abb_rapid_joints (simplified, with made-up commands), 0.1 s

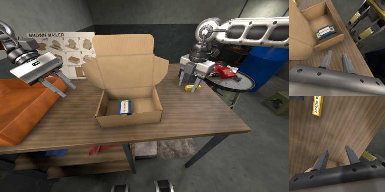R joints 117 47 -112 98 -72 86 -77, 456 -231 119, 0 1 -100, -83 -55 0, 54. L joints 103 63 -93 90 -49 91 -97, 423 248 154, -18 -55 -82, -81 56 -19, 33. Torso joints 294. Base. Head -5 42. Camera 123 -7 374, 74 -6 -67, -9 -100 0
T_ROB_R: MoveAbsJ [117.1,47.3,-111.8,98.1,-72.1,86.1,-76.8], v10, fine, tool0;
T_ROB_R: g_MoveTo 53.8;
T_ROB_L: MoveAbsJ [102.6,62.7,-92.8,90.3,-49.4,91.5,-96.9], v10, fine, tool0;
T_ROB_L: g_MoveTo 32.8;
Set_torso [294.5];
Set_base [0.0,0.0,0.0];
Set_head [-5.0,42.0];

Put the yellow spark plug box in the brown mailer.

T_ROB_R: MoveAbsJ [114.5,46.3,-112.9,87.1,-73.3,86.5,-76.7], v500, fine, tool0;
T_ROB_R: g_MoveTo 50.8;
Set_base [-0.1,-0.1,0.0];
Set_head [-5.0,41.9];
